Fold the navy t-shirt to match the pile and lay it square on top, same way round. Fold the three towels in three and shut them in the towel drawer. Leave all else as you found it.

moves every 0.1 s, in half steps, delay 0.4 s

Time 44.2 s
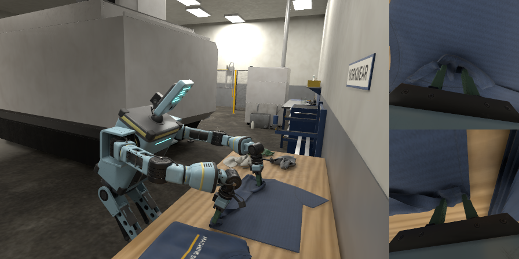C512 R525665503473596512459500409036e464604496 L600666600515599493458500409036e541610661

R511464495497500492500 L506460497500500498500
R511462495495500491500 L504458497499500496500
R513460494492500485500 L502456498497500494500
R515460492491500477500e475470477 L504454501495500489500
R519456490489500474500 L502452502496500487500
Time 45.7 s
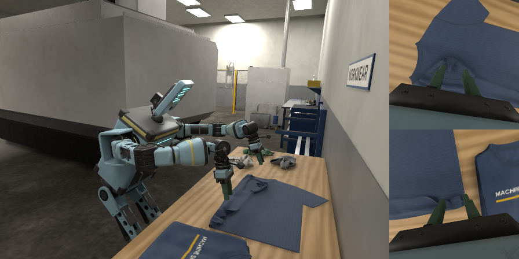C512 R539631496522597489459500409042e452588486 L601631601536592483458500409040e543597672

L500502500
hold
R498500502 L498500502
R496502501 L498500502 B501500500
R496502501 L496500501 B503500500
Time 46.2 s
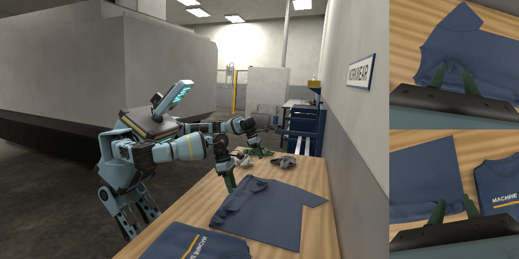C512 R542624495531594486459500409042e450585486 L601624601540590482459500409040e542595675

R494500501 L494502503 B504500500
R492500503 L491502505 B505500500
R487500504 L489500505 B506500500
R487500506 L487500504 B507500500
R485500506 L485500506 B508499501
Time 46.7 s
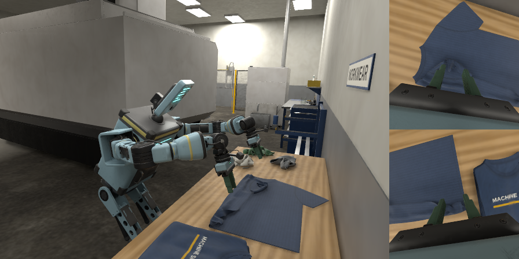C512 R541624495531594486459500409042e450585485 L600624601540590482459500409040e543595675

R483500508 L485500508 B509499501
R481500508 L483500508 B510500500
R481500510e483496492 L481500508 B511500500
R480500512e481492492 L481500510 B512500501
R478500511500500500500 L481500510 B513500501
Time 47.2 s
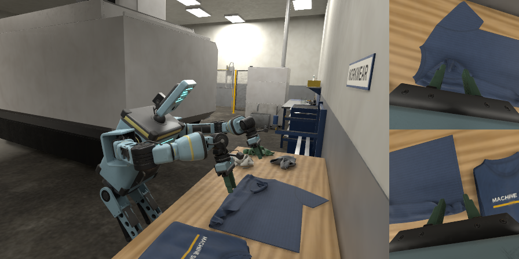C512 R541624495531594486459500409042e451585482 L600624602540590482459500409040e545595677

R476502511 L476500511 B513499500
R474502511 L474502511 B514499500
R472500511 L474500511 B514500501
R472500513 L474500511e495494522 B515500501
R472500515 L474502515 B516499501
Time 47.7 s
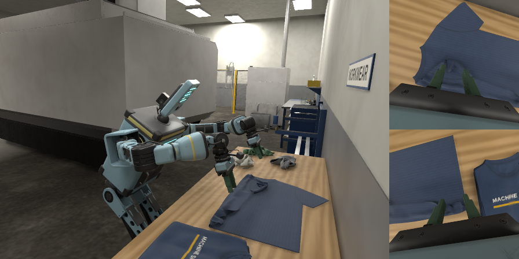C512 R541624495532594486459500409042e452584477 L601624601540590482459500409040e550596679

R470500512 L472500513500502500500 B516499500
R470500510 L472500511 B516500500
R468500514 L472500515 B516500501
R470498516500502500500 L472500517 B517499501
R470500514e479492493 L470500514 B517499501
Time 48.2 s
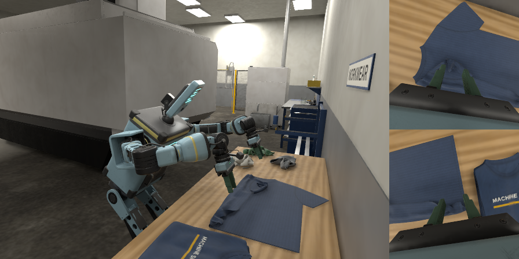C512 R541624495532594486459500409042e455585471 L600624601540590482459500409040e556595681

R468502512 L470500510 B517500500
R468500514 L470500512 B517500500
R470498516 L470500514 B517499501
R470500512 L472500515 B517499501
R470500512 L472500513 B516500501
